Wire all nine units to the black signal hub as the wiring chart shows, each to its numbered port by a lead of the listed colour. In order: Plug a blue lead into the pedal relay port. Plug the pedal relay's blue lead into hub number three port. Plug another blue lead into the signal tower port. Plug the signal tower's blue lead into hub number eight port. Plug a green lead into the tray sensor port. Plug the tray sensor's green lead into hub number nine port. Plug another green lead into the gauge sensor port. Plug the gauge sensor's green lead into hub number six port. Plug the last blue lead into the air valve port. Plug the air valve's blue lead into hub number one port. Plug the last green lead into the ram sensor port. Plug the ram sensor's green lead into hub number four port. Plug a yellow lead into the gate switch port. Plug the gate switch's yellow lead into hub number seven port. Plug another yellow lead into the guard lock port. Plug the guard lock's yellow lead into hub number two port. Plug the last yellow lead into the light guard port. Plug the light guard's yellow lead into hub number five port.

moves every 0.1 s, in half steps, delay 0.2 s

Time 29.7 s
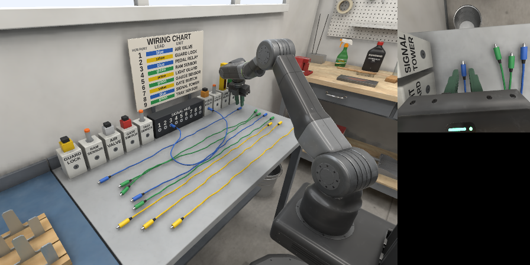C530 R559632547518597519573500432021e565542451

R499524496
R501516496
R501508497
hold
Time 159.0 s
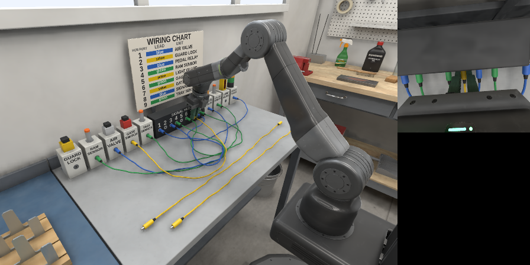C530 R494630503482597517570500572011e545526424

hold
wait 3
R501496497
R506474492501500502500
R513446481
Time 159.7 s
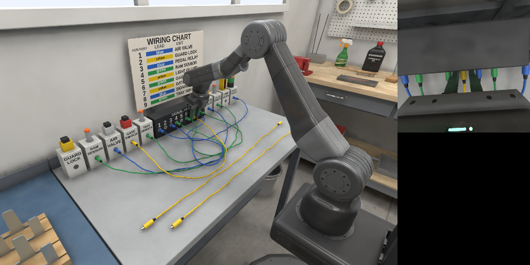C530 R494630503482597517570500572021e545526424

R515422457503494501500
R509414432502484499500
R490434406500474500500
R471466388500466500500
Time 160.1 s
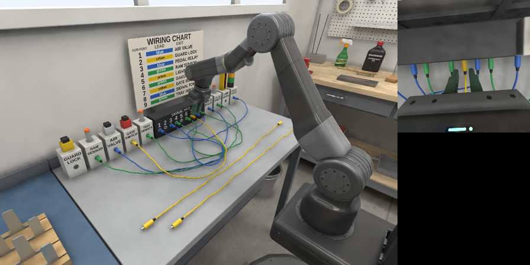C530 R496621498481596518569500573021e550519418

R461490378500462500500
R462498374500460500500
R467504372499462503500
R471506370499462503500
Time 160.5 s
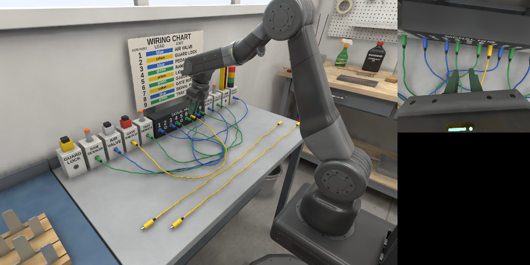C530 R492612479478596515553500585021e554510404

R474508372500460500500
R473508370499460498500
R473508370497462499500
R474508372497462499500
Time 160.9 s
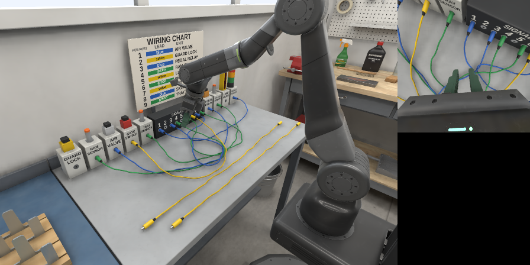C530 R484613449474596507523499597021e556505392

R474510372499462496500
R474510372499462496500
R474508372499462498500
R476506373500462500500
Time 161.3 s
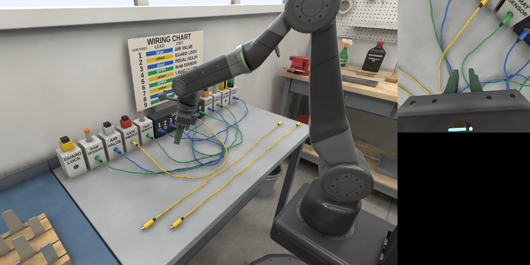C530 R478615422475597499495500600021e556503382

R476508371499460503500
R474508372497460503500
R472516374496462506500
R473524376496462506500
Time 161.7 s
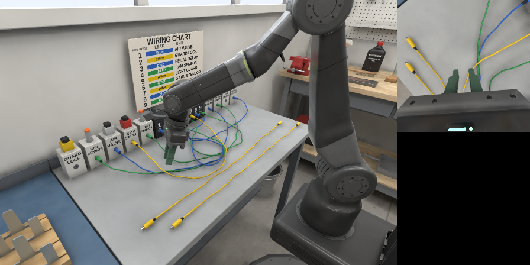C530 R473617394477597493467499595021e555503373

R475536382495462504500
R478548389497464503500
R483550411499468503500
R488542434498472501500
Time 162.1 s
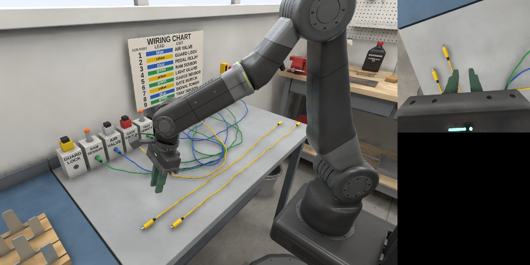C530 R467623368477596484442500582021e549505365

R492524465498482501500
R498508488
R502500499
hold
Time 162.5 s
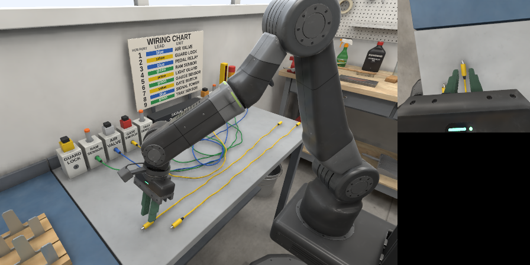C530 R464631353480596479428500569021e541510359

hold
hold
R503498503
hold
R503498503
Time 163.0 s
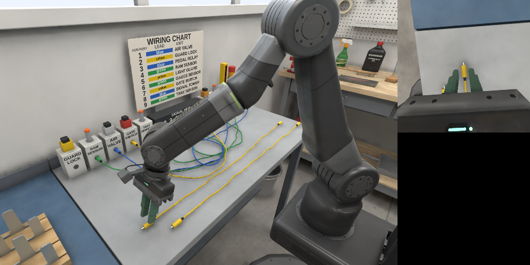C530 R464632353480596479427500568021e541510359

hold
hold
R503514501
R503526501
R503530501
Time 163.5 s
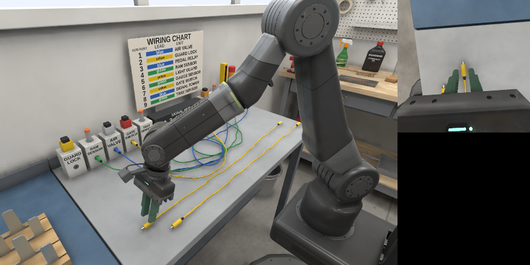C530 R464632353480596479427500568021e541510359

R502524499
R502516499
R502508499
hold
